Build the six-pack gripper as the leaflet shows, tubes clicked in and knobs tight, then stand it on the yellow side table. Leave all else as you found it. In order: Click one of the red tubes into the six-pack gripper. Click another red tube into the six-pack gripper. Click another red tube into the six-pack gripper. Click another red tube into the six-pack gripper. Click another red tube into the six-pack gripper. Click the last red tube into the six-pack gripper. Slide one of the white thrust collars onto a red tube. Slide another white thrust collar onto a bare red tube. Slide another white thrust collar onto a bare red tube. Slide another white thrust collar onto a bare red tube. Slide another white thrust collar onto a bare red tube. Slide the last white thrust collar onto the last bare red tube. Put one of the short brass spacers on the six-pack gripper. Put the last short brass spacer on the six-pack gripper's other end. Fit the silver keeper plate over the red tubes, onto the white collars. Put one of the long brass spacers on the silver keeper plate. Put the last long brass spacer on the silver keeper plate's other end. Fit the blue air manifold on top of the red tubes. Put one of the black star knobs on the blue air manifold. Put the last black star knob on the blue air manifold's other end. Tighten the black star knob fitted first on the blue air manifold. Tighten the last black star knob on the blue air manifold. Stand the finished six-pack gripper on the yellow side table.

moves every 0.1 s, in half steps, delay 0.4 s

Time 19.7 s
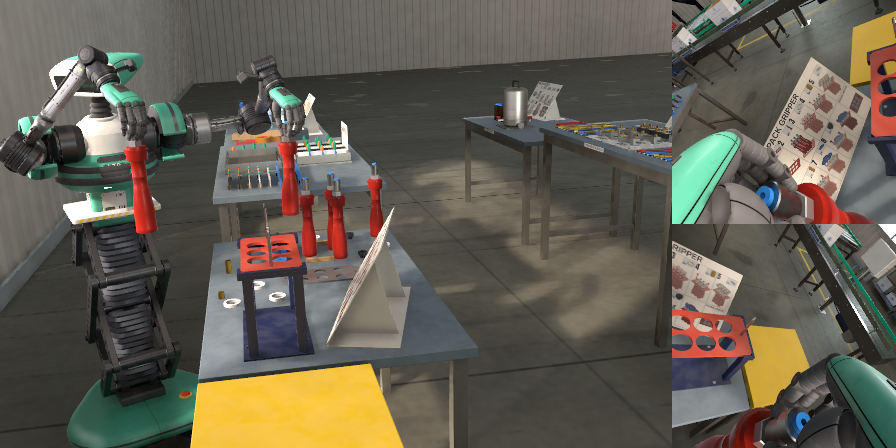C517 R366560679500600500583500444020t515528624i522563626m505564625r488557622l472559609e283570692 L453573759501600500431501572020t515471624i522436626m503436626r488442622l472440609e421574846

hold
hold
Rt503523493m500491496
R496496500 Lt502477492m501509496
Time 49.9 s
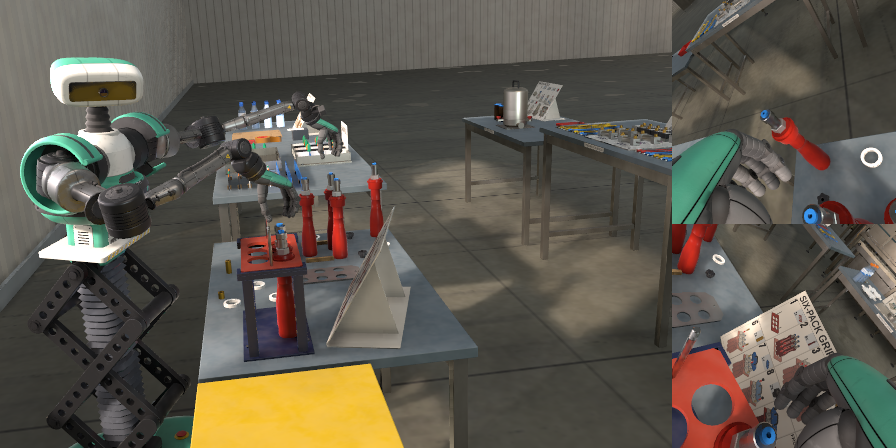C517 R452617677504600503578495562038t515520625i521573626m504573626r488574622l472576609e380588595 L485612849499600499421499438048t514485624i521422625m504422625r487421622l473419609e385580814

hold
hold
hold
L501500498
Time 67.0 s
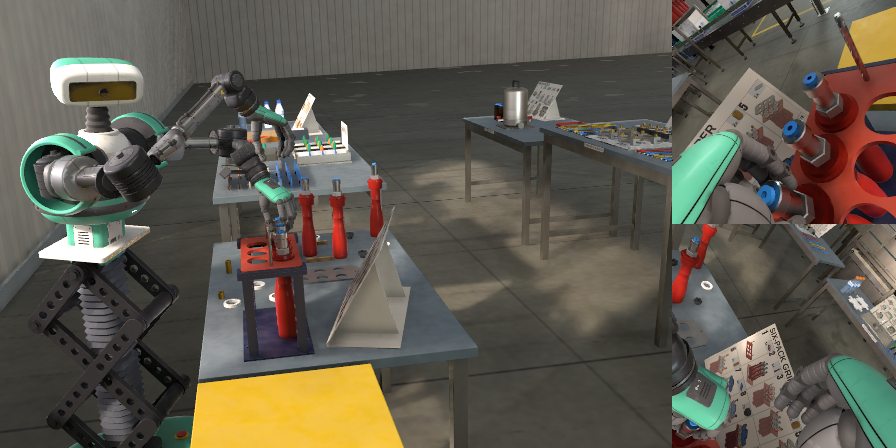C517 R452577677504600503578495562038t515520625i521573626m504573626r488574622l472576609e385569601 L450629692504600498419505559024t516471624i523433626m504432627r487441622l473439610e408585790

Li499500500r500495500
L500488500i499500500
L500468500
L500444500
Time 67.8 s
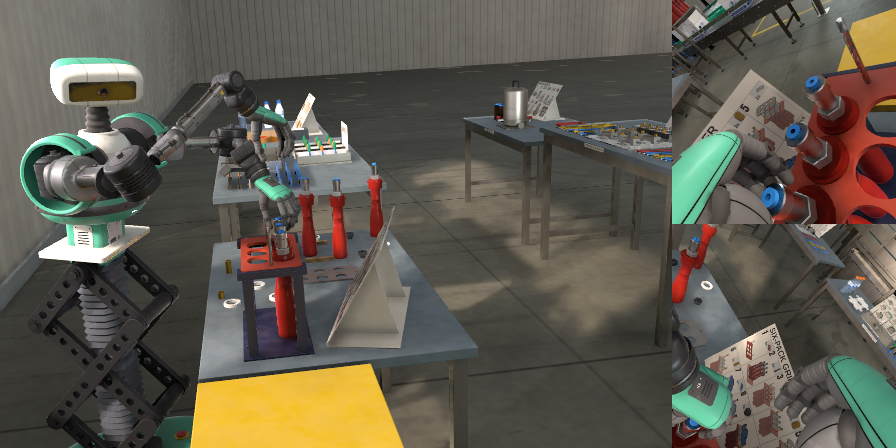C517 R452577677504600503578495562038t515520625i521573626m504573626r488574622l472576609e386569601 L450626692504600498419504559038t515480624i521427625m503427626r487426622l472425610e408583790

hold
hold
hold
L498498499e501522498
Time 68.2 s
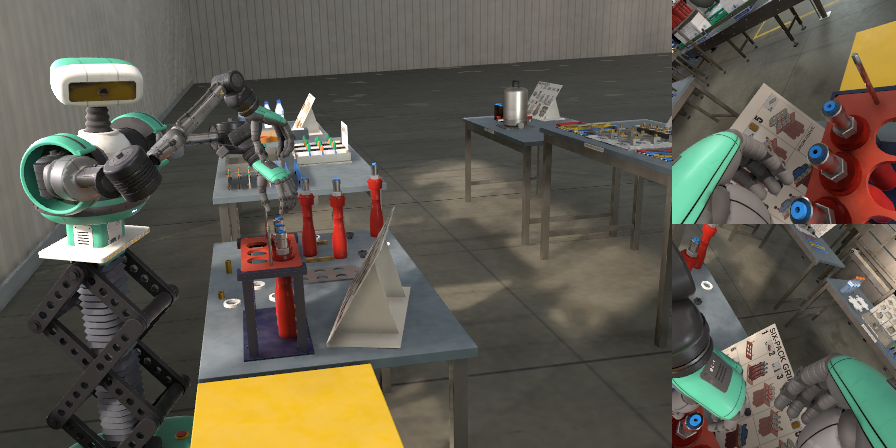C517 R452577677504600503578495562038t515520625i521573626m504573626r488574622l472576609e385569601 L450615692504600498419504559038t515480624i521427625m503427626r487426622l472425610e409580789

Le500552489
Le499574482
Le497578477
L498502499e495580472
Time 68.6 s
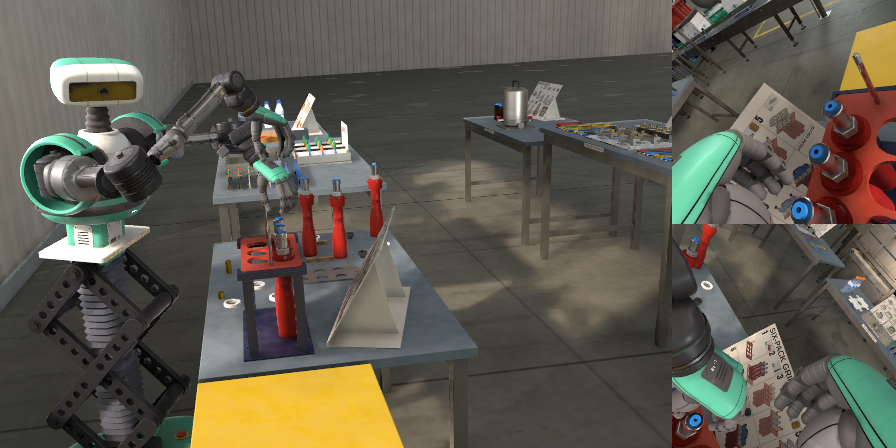C517 R452577677504600503578495562038t515520625i521573626m504573626r488574622l472576609e386569601 L450616692504600498419504559038t515480624i521427625m503427626r487426622l472425610e409580789

Le492582464
L499498497e490578458
Le486576452
Le482574446
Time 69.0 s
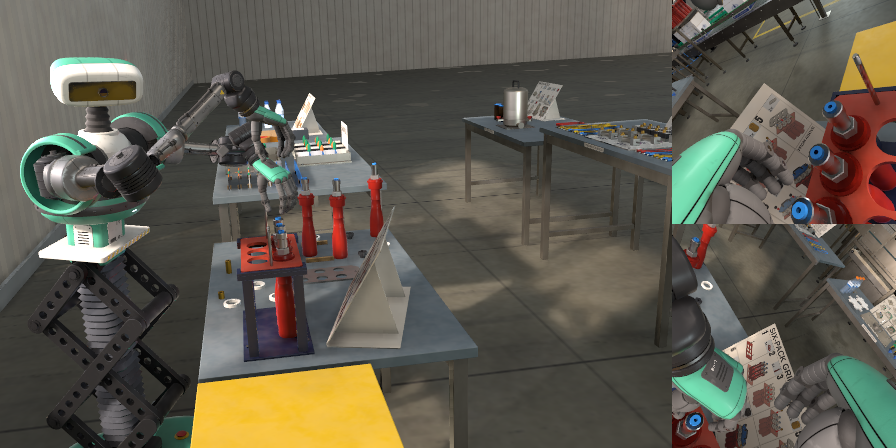C517 R452577677504600503578495562038t515520625i521573626m504573626r488574622l472576609e386570601 L450616692504600498419504559038t515480624i521427625m503427626r487426622l472425610e408596785

Le478572440
R500500500 L498500499500500500500e480560445
Le489534467
L500498500
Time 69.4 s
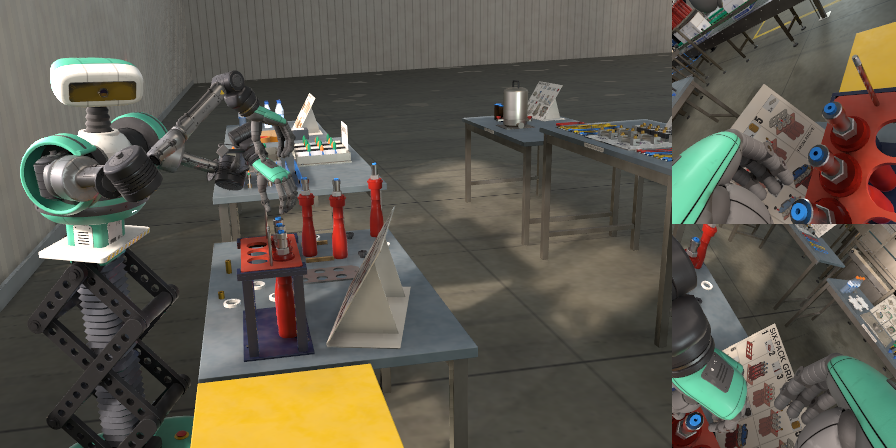C517 R452577677504600503578495562038t515520625i521573626m504573626r488574622l472576609e385569601 L450615692504600498419504559038t515480624i521427625m503427626r487426622l472425610e405612776

hold
hold
hold
L499460513e520462520
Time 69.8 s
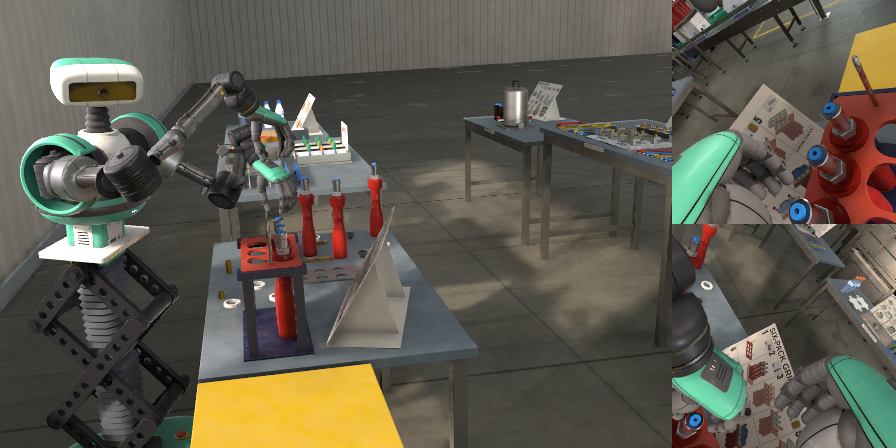C517 R452577677504600503578495562038t515520625i521573626m504573626r488574622l472576609e386569601 L450616692503600498419504559038t515480624i521427625m503427626r487426622l472425610e403620769

L499424532500496500500e533426543
L503416563500486500500e526408570
L507444588501478503500e503422589
L510468605501472503500e483448589
L513484610500468504500e471474577
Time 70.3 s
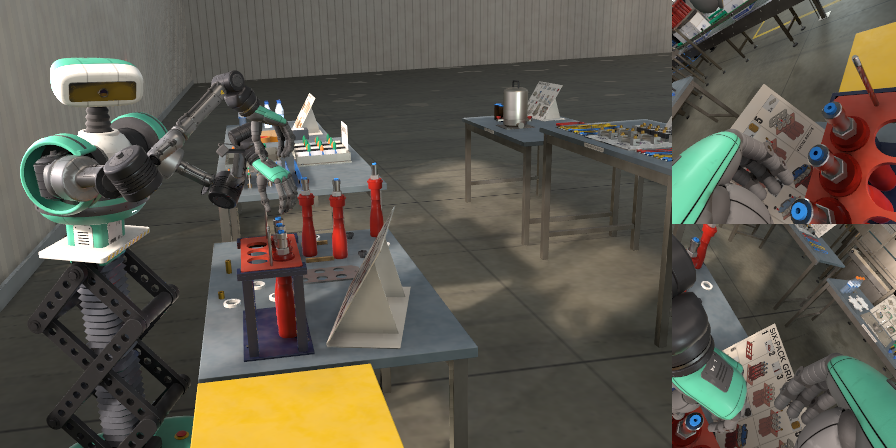C517 R452577677504600503578495562038t515520625i521573626m504573626r488574622l472576609e386569601 L450611693504600498419504559038t515480624i521427625m503427626r487426622l472425610e406613773

L515490609500466504500e465488565
L515492609501466503500e460488561
L513492609501468503500e458486560
L513490610501468503500e455486557
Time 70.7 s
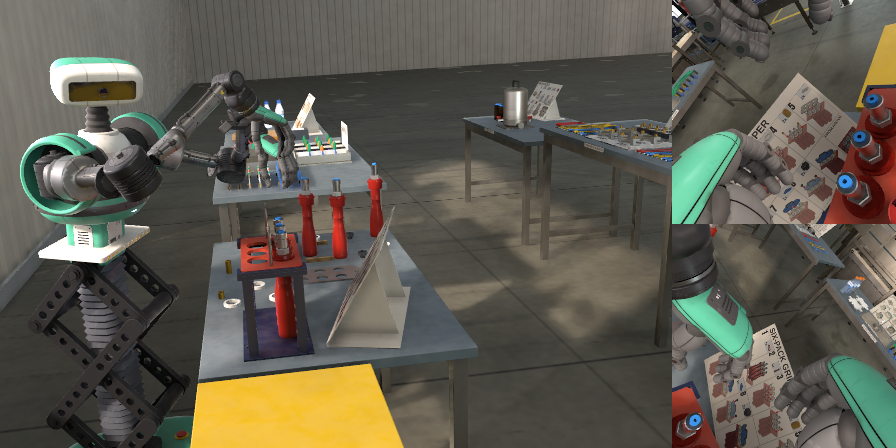C517 R452577677504600503578495562038t515520625i521573626m504573626r488574622l472576609e386570601 L451601711503600499411504545038t515480624i521427625m503427626r487426622l472425610e404602789

L514490611501466503500
L513492604501468503500
L508496567501480503500
L503498528502492501500
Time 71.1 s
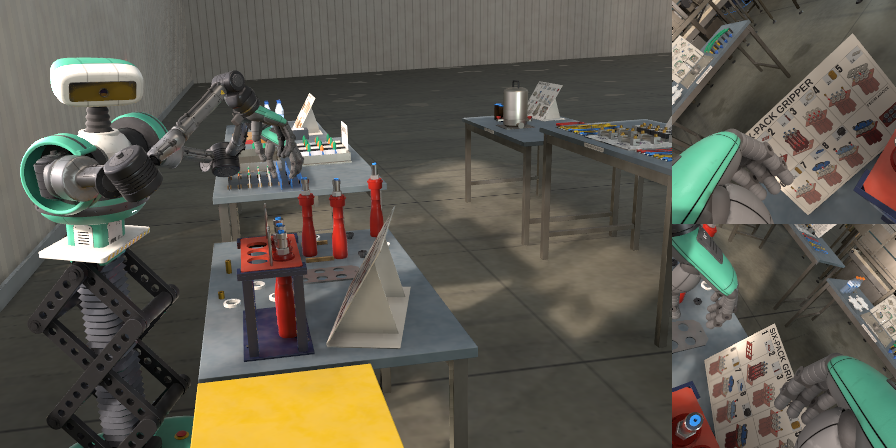C517 R452577677504600503578495562038t515520625i521573626m504573626r488574622l472576609e386569601 L454599732501600499403502524038t515480624i521427625m503427626r487426622l472425610e395599802

hold
hold
hold
hold
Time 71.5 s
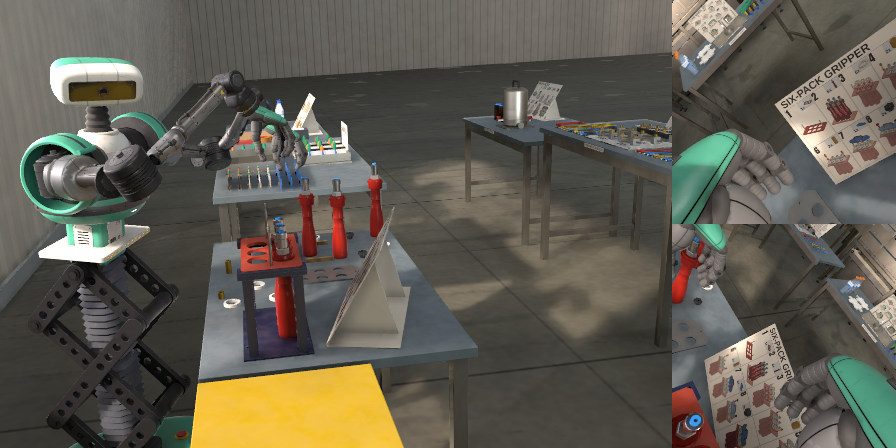C517 R452577677504600503578495562038t515520625i521573626m504573626r488574622l472576609e385569601 L456598750500600499400500506038t515480624i521427625m503427626r487426622l472425610e389596808

L500500496496500500500
L502502486490498502500
L502502475481496503500e500500500
L503504464474496504500e498496504
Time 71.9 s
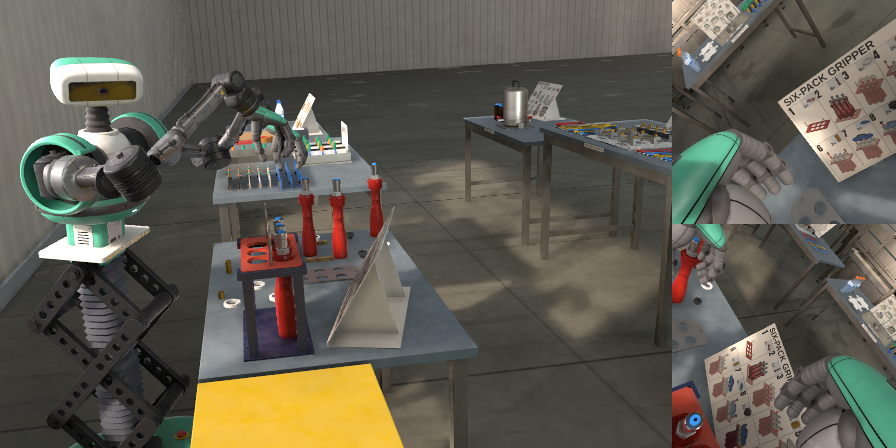C517 R452577677504600503578495562038t515520625i521573626m504573626r488574622l472576609e385569601 L456598750500600500400500506038t515480624i521427625m503427626r487426622l472425610e389596808

L503504458467494505500e495496507
L502504446457492509500e493500506
L501498439449488512500e493498506
L499494432440484517500e493498506
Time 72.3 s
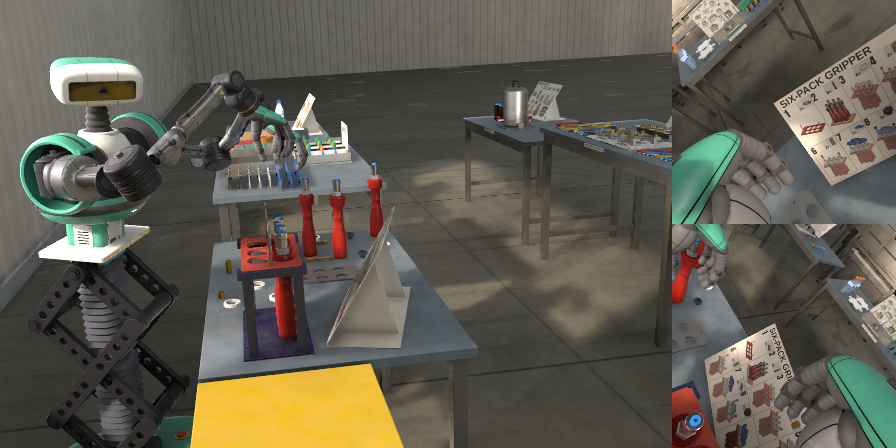C517 R452577677504600503578495562038t515520625i521573626m504573626r488574622l472576609e386569601 L457598746499600491400499505038t515480624i521427625m503427626r487426622l472425610e389596808

L499486428432480525500e493498506
L500476426425478532500e493498506
L503466429418474538500e490496507
L507456435412468546500e490496509
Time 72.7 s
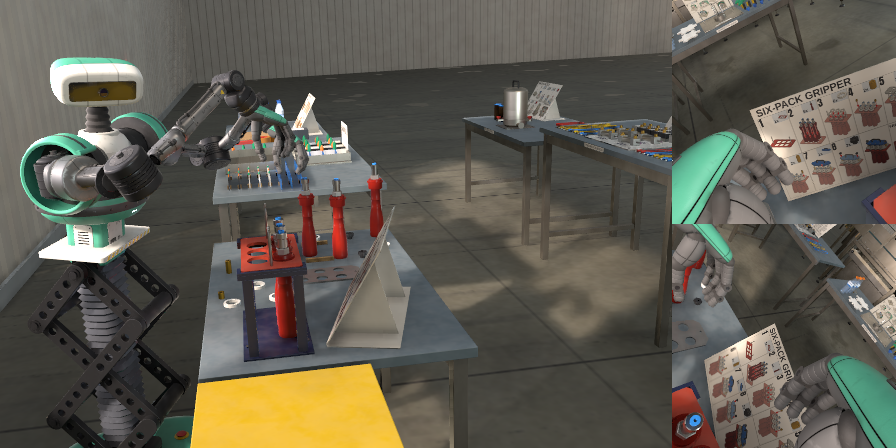C517 R452577677504600503578495562038t515520625i521573626m504573626r488574622l472576609e386569601 L457598734494592462400493499038t515480624i521427625m503427626r487426622l472425610e388596809

L514444447405464557500e490494509
L524436460401462566500e489496510
L538432479397460575500e489496510
L553430504391458583500e487496510
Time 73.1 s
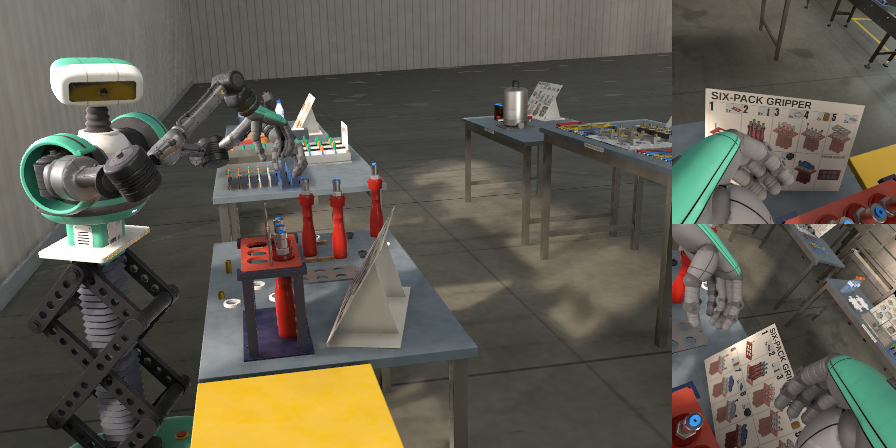C517 R452577677504600503578495562038t515520625i521573626m504573626r488574622l472576609e385569601 L457592717486558420405469494038t515480624i521427625m503427626r487426622l472425610e387596810

L568436530388458591500e487496510
L582448556384456595500e487496510
L594468583381456596500e487496510
L602488606377454596500
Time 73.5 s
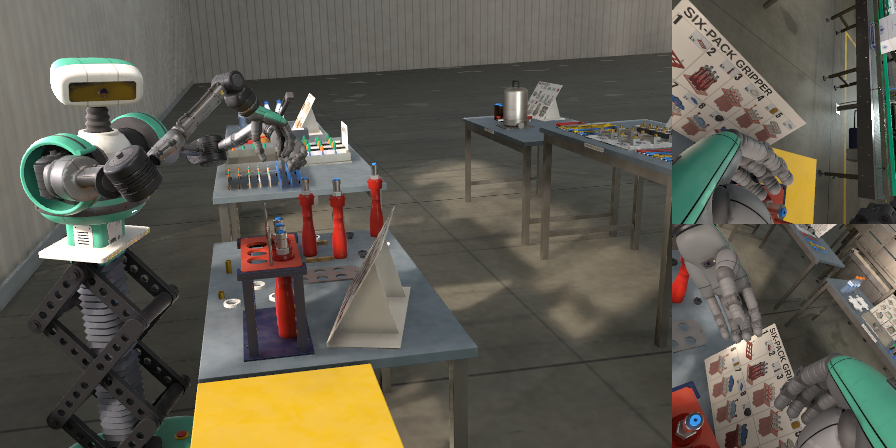C517 R452577677504600503578495562038t515520625i521573626m504573626r488574622l472576609e386569601 L463577710500489401431428508038t515480624i521427625m503427626r487426622l472425610e385595812

L607510635370452596500
L605524662365446587500
L604526695364438571500
L595514721372430553500e503496499
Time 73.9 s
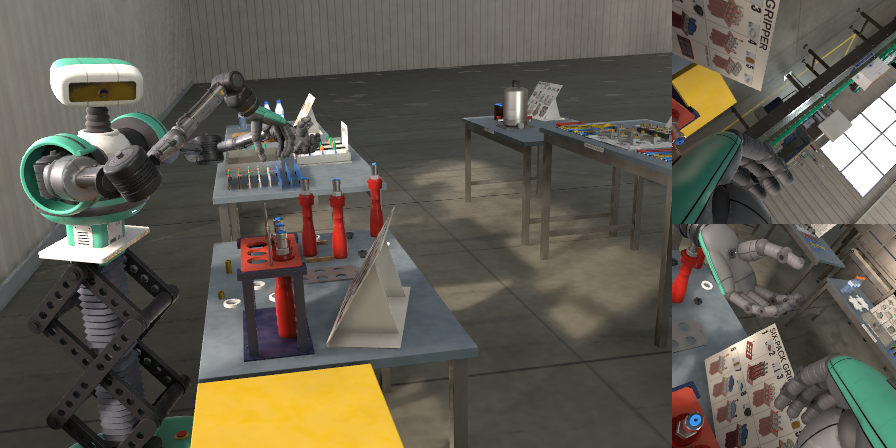C517 R452577677504600503578495562038t515520625i521573626m504573626r488574622l472576609e386569601 L482565724552437442473423558038t515480624i521427625m503427626r487426622l472425610e383594814

L576504735385426537500
L552498735400426528500
L527510717407430527500
L506524690411434529500
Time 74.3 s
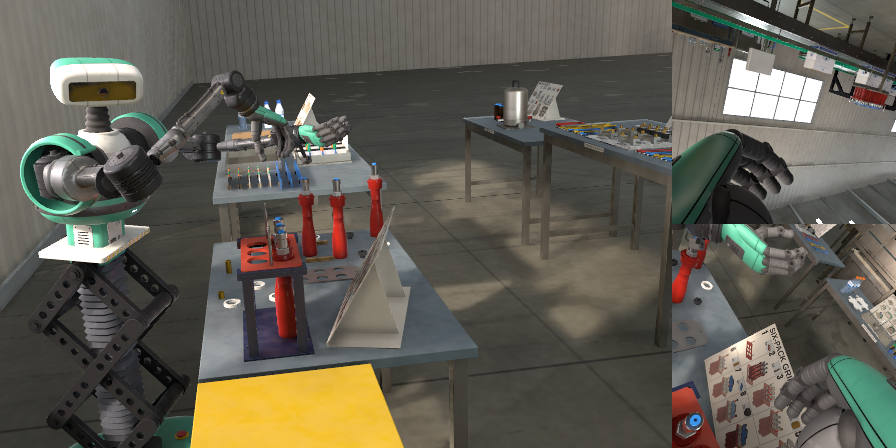C517 R452577677504600503578495562038t515520625i521573626m504573626r488574622l472576609e385569601 L504570761589462523470486594038t515480624i521427625m503427626r487426622l472425610e382593814

L487544658414442532500
L474556624416450533500
L465562589420458533500
L462564557425466532500
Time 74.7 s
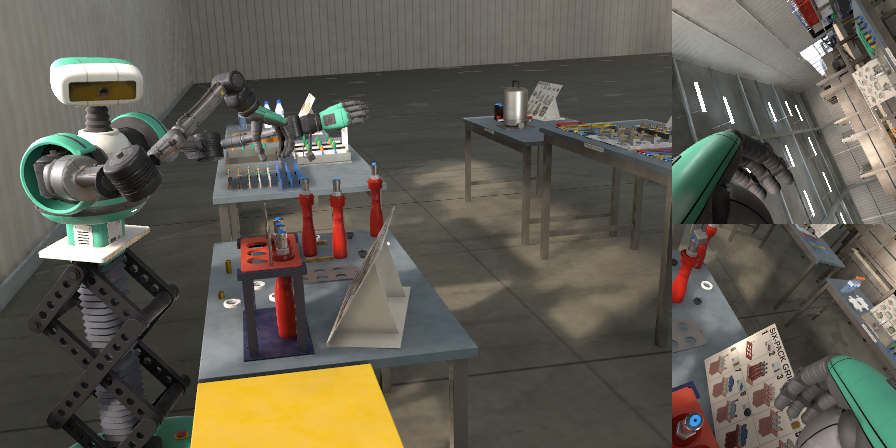C517 R452577677504600503578495562038t515520625i521573626m504573626r488574622l472576609e385569601 L512573807568514572428533561038t515480624i521427625m503427626r487426622l472425610e385591813

L461558533430474530500
L461550514433482527500
L464540497439486525500
L466532487446492524500
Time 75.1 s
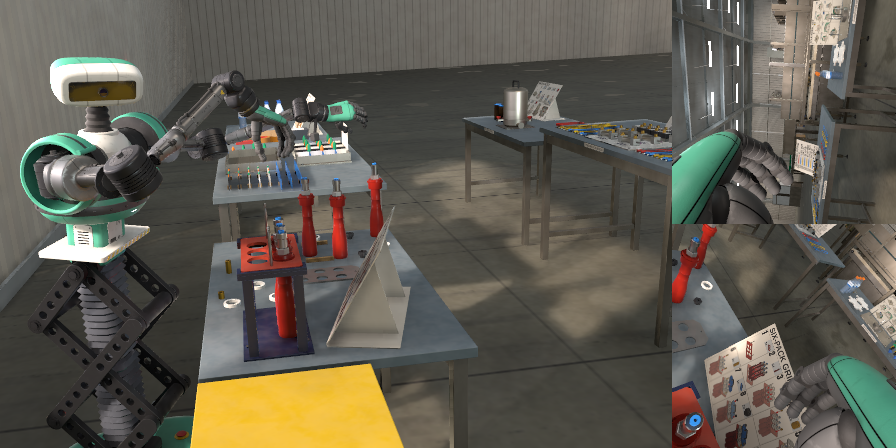C517 R452577677504600503578495562038t515520625i521573626m504573626r488574622l472576609e385569601 L506587830535567566407535513038t515480624i521427625m503427626r487426622l472425610e388589811

L471524481454496521500
L474516480461498518500
L478510480468498514500e503490499
L484506482476500509500
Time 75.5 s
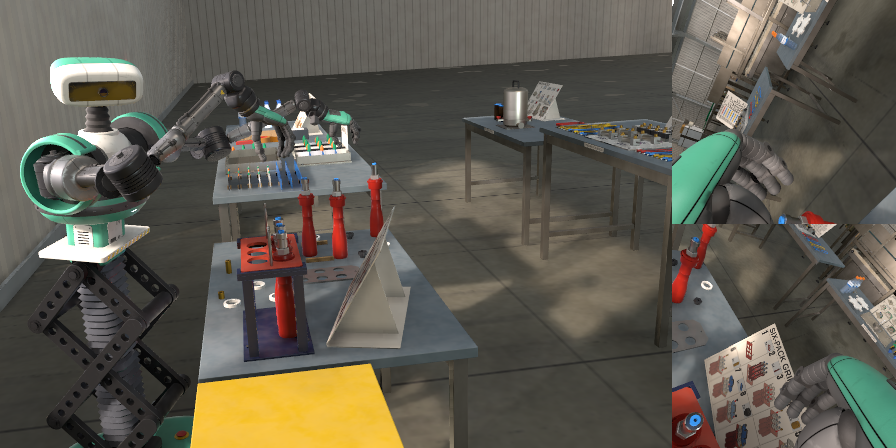C517 R452577677504600503578495562038t515520625i521573626m504573626r488574622l472576609e385569601 L499597832516592536402520491038t515480624i521427625m503427626r487426622l472425610e389589810

L489502491484500506500
L493500495489500504500
hold
hold
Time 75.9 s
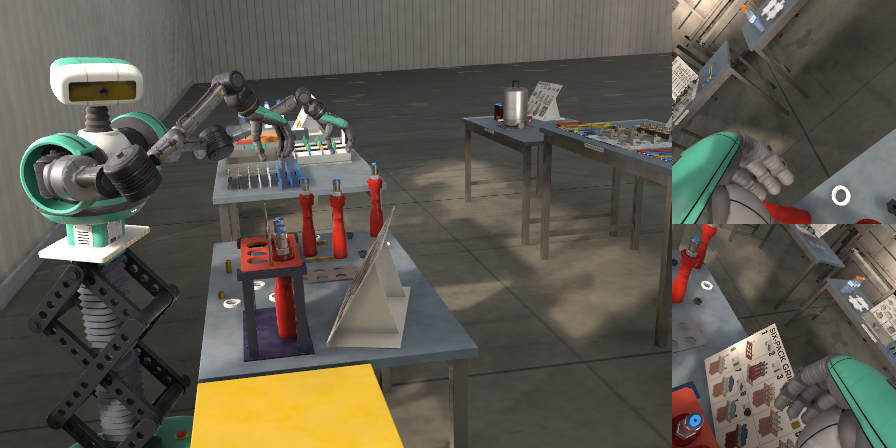C517 R452577677504600503578495562038t515520625i521573626m504573626r488574622l472576609e385569601 L493602826502600506401503485038t515480624i521427625m503427626r487426622l472425610e391587809

L499524497t500501500i500499500m501499500l500499500
L498548499t500505500i500495500m501495500r500495500l500495500
L498560499
L499548502
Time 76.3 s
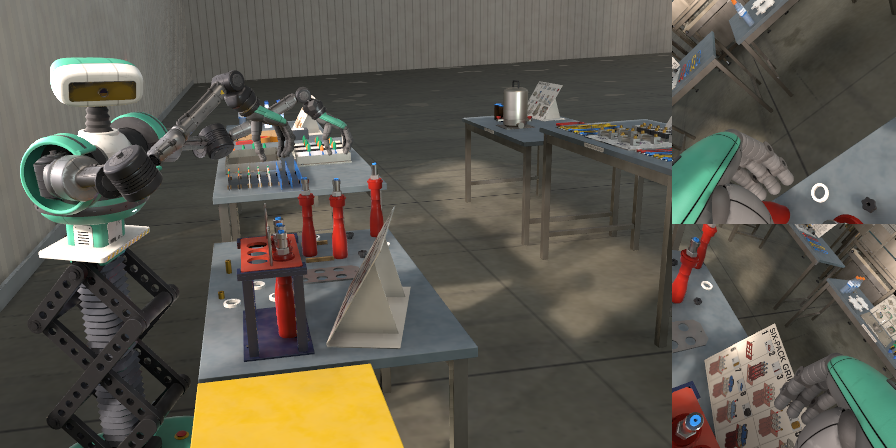C517 R452577677504600503578495562038t515520625i521573626m504573626r488574622l472576609e385569601 L491602825500600500401500485038t515480624i521427625m503427626r487426622l472425610e392587809

L500530500
hold
hold
L498498499
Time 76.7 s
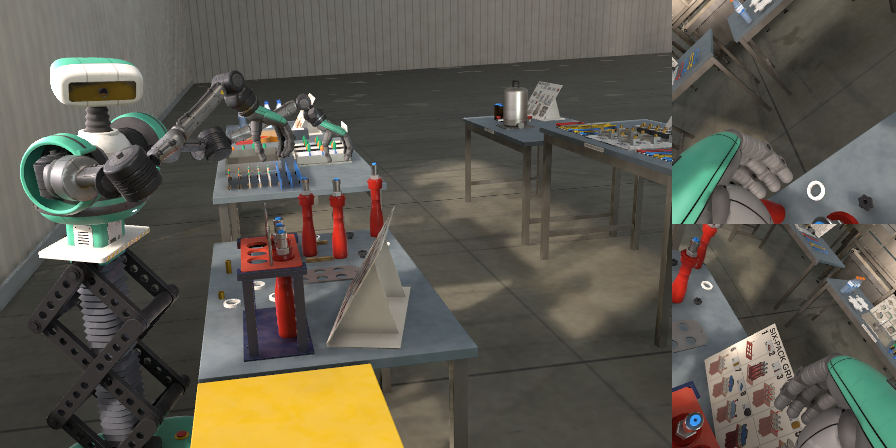C517 R452577677504600503578495562038t515520625i521573626m504573626r488574622l472576609e385569601 L491611824500600500401500485046t515484624i521422625m504422626r487422622l472420610e389591810

hold
hold
L489538504
L482574507
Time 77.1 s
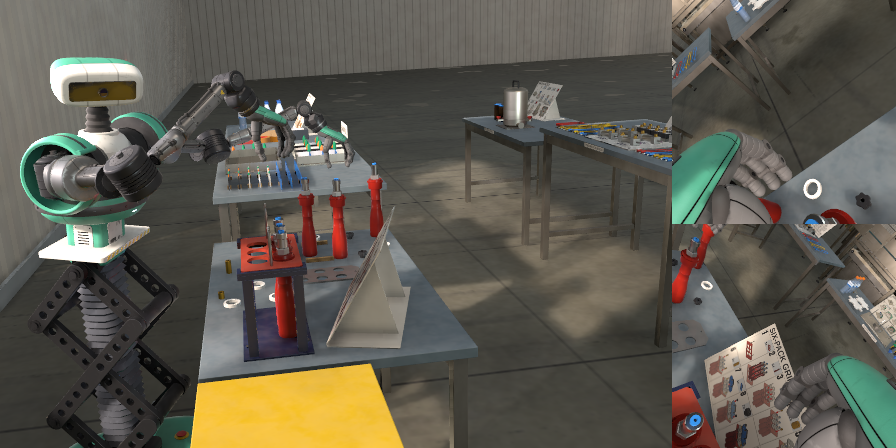C517 R452577677504600503578495562038t515520625i521573626m504573626r488574622l472576609e385569601 L491613824500600500401500485048t515484624i521422625m504422626r487421622l472420610e388591811

L483588508
L491574505
L497562501
L500550500
L500530500
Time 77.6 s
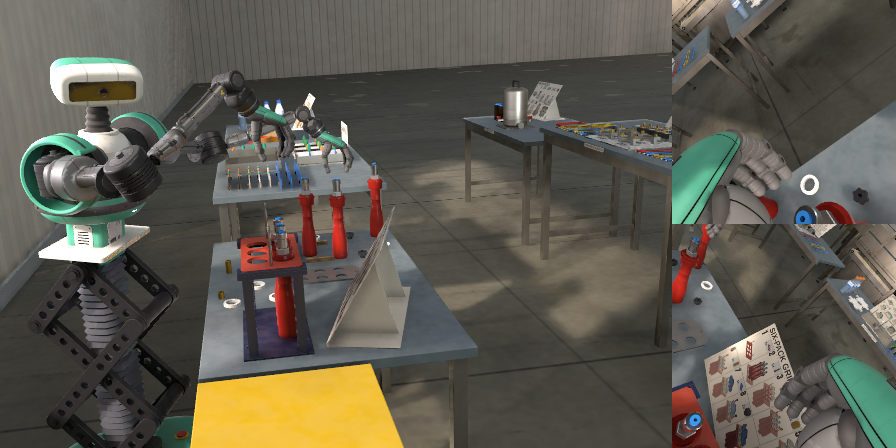C517 R452577677504600503578495562038t515520625i521573626m504573626r488574622l472576609e385569601 L489623825500600500401500485048t515484624i521422625m504422626r487421622l472420610e383594813

hold
hold
hold
hold
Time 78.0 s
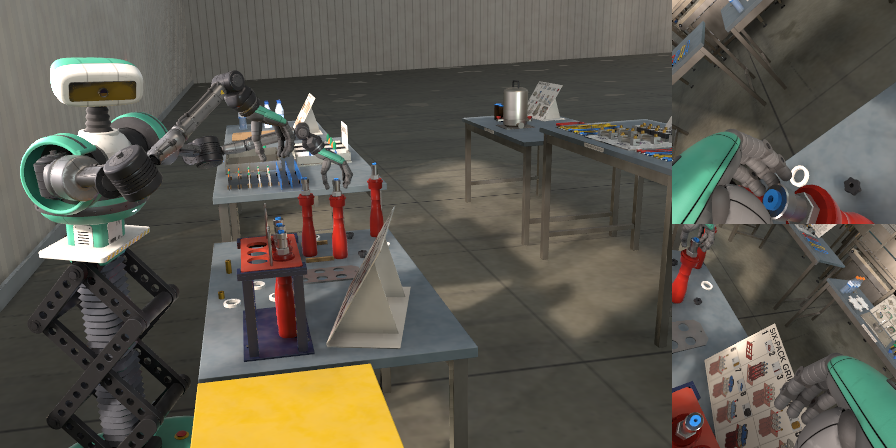C517 R452577677504600503578495562038t515520625i521573626m504573626r488574622l472576609e385569601 L489634826500600500401500485048t515484624i521422625m504422626r487421622l472420610e382597813

L501498498t500493500i500506500m500506500r500506500l500504500
Lt500487500i500511500m500512500r500512500l500510500
Lt500487500i500512500m500513500r500513500l500510500
Lt500489500i500512500m500512499r500512500l500510500
Lt500498499i500502499m500501499r500506500l500507500
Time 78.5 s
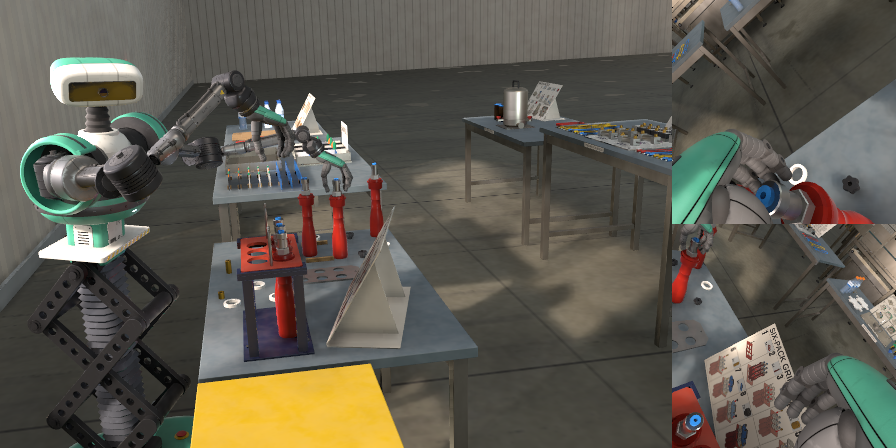C517 R452577677504600503578495562038t515520625i521573626m504573626r488574622l472576609e385569601 L489635826500600500401500485048t515484624i521422625m504422626r487421622l472420610e382597813

Lt501490497i500504499m500501499
Lt502480493i499508497m500502498
Lt502477492i499511497m500505498
R484500482500508500500 L500496500t502480493i499512496m500506497
